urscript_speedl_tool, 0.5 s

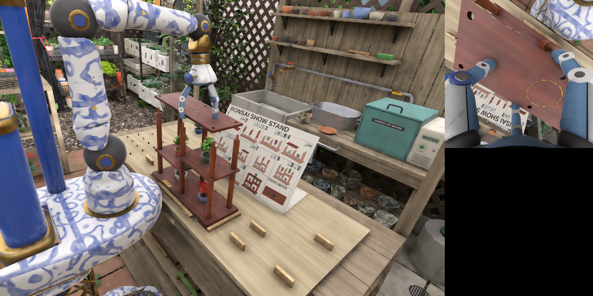R -35 295 816, 12 98 -14, -63 19 75, 114, tips 0 -54 149, 65 28 148, -64 28 147. Base. Camera 640, 4 46 89, 100 -8 0

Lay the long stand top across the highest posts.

speedl(in_tool([0.045, -0.062, 0.029, 0.04, 0.00, -0.01]), a=5)
rq_move(77)
set_thumb([0.000, 0.000, 0.000])
set_index([0.000, 0.000, 0.000])
set_middle([0.000, 0.000, 0.000])
set_base([0.000, 0.000, 0.000])
